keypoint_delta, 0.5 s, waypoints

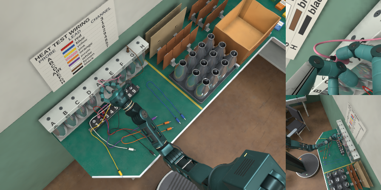R -191 1213 563, -75 15 65, 17 99 -3, 21, tips 0 29 105, 12 7 135, -12 7 135. Base. Camera 1505, 1 92 39, 100 -1 0

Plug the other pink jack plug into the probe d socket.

R409469487535575517535542504t500500500i492495493m508495494 B500500500
